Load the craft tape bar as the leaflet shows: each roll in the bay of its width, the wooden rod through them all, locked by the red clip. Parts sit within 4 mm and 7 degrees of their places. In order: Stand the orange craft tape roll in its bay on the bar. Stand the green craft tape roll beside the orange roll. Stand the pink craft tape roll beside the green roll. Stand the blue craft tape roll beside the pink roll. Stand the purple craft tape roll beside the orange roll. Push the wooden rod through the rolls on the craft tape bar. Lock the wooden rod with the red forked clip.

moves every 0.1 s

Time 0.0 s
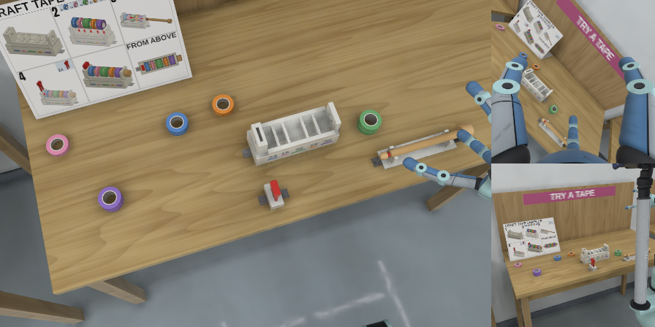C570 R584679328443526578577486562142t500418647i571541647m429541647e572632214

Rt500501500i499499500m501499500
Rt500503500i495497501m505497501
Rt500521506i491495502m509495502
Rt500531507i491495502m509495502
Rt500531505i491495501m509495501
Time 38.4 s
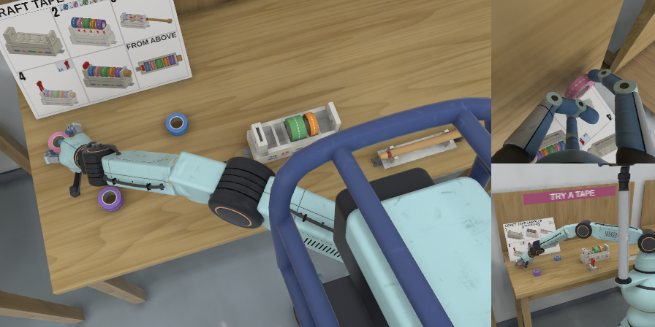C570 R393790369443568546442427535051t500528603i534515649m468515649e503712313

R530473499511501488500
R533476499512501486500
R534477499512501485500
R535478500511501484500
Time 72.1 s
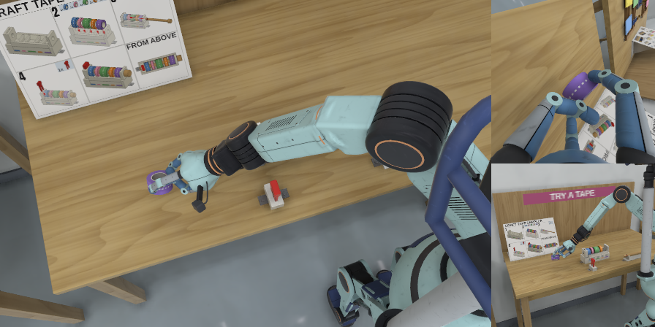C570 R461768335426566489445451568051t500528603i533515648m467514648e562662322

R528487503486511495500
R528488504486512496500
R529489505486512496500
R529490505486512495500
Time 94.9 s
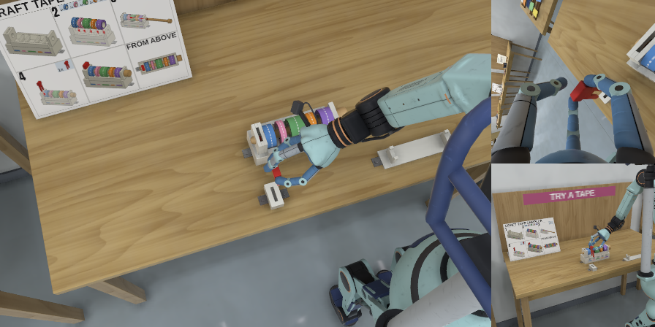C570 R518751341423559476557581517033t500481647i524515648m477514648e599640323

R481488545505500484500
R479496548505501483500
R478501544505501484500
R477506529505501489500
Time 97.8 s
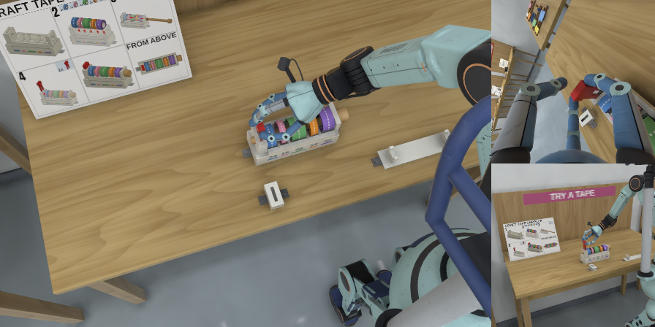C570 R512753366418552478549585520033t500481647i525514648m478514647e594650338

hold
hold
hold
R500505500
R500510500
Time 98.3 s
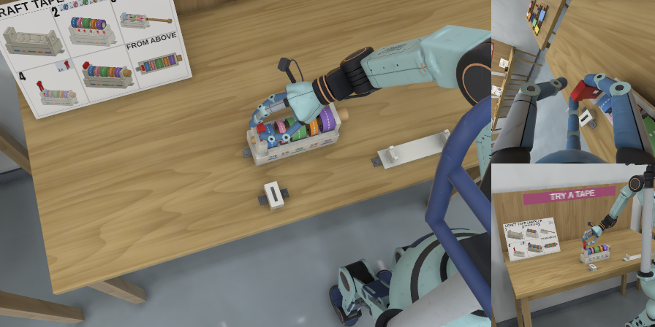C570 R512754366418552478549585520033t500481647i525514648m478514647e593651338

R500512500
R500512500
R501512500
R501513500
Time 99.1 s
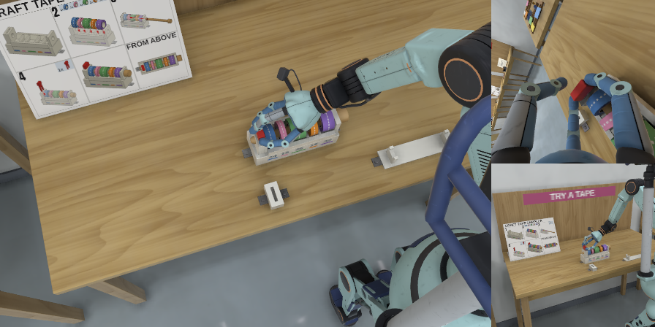C570 R512764366417552478549585520033t500481647i526514648m479513647e590657344

hold
hold
hold
Ri506503500m495503499
Rm496502499
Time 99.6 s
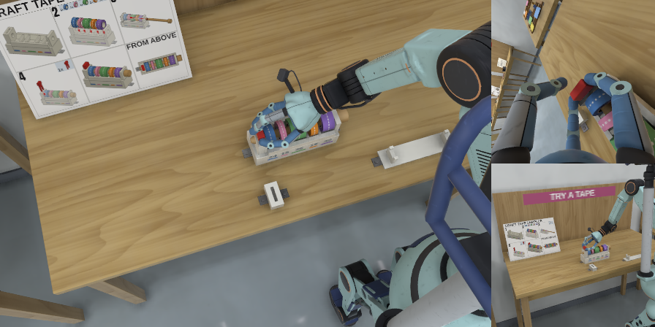C570 R512765366417552478549585520033t500481647i527514648m479513647e590657344

Ri505504500
Ri504503500m494503500
Ri500501500m494503501
Ri498500499
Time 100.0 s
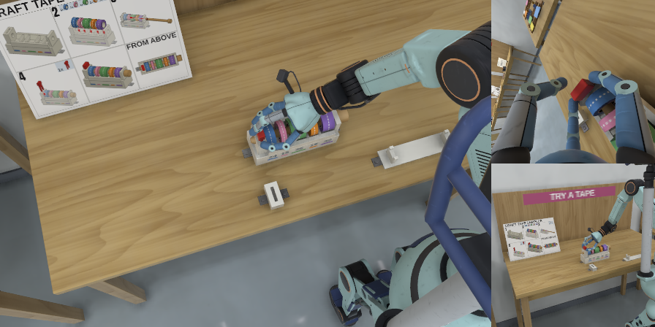C570 R512765366418552478549585520042t500481647i533517648m473516646e590657344

Rm498501501
hold
hold
R502486501t500481500i503502500m496502500
R505472501t500469500i513508500m486508500
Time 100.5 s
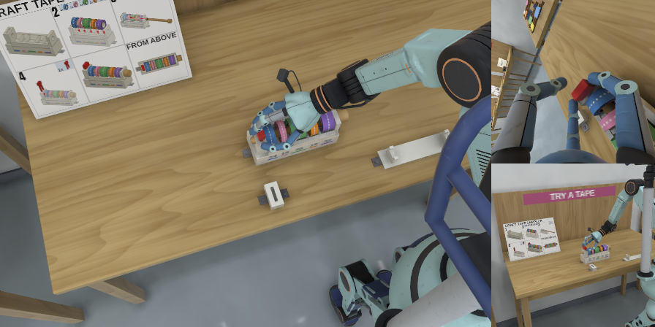C570 R512763366418552478549585519045t500478647i531517647m470517647e591656343

R512464499t500464500i521513500m478512500
R519463496t500475499
R526464493
R532468491m495503499
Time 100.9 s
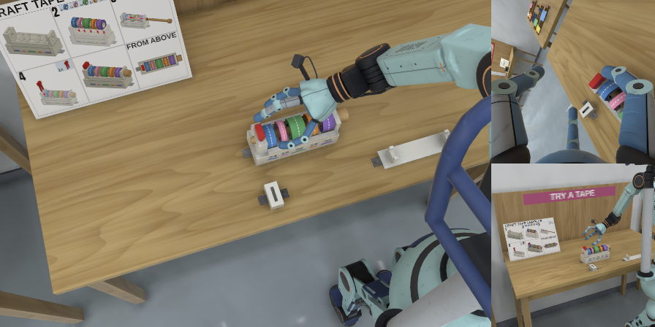C570 R520747365417552478549585520100t500442647i550529647m450529647e600645333

R532473491
R527478492
R516488495
hold
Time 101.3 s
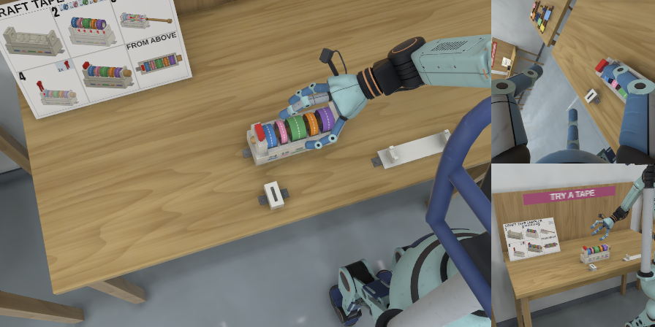C570 R531738361417552478549585520103t500441646i551530647m448530647e608638325

hold
hold
R500500500
hold
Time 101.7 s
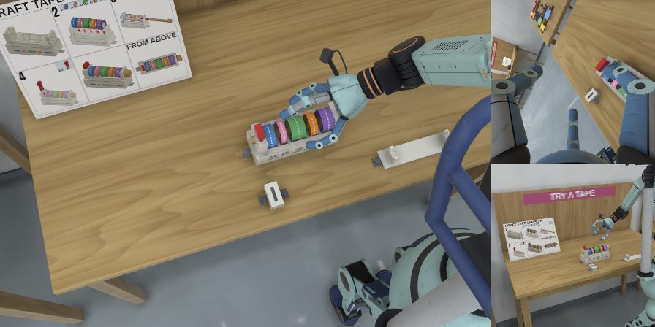C570 R531738361418552478549585520103t500441646i551530647m448530647e608638325

hold
hold
hold
hold
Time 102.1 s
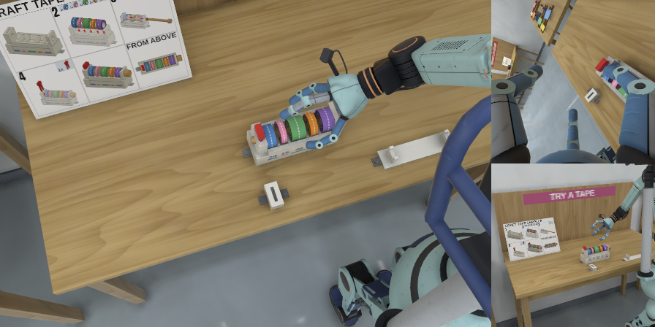C570 R531738361418552478549585520103t500441646i551530647m448530647e608639325

hold
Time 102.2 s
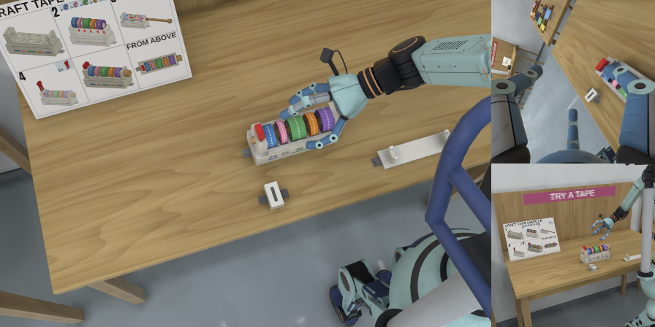C570 R531738361418552478549585520103t500441646i551530647m448530647e608639325

hold
hold
hold
hold
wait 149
done
